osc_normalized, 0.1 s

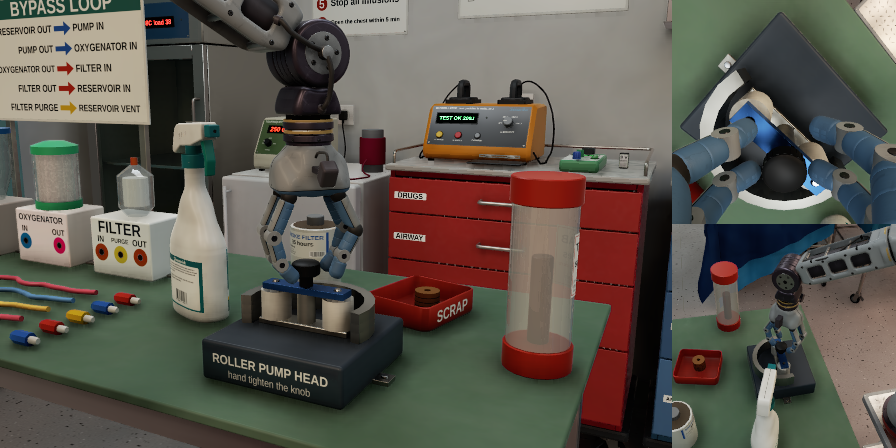R 643 -234 138, 0 0 -100, -72 69 0, 38, tips 18 -27 146, 18 27 147, -18 26 146, -18 -27 146. Base. Camera -42 -624 352, 87 45 -20, 46 -89 0

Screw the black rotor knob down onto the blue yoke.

[-0.004, -0.001, 0.000, 0.000, 0.000, -0.030, 0.56, 0.000, 0.007, 0.000, 0.000, -0.006, 0.000, 0.000, 0.000, 0.000, 0.000, 0.000, 0.000, 0.000, 0.000, 0.000]
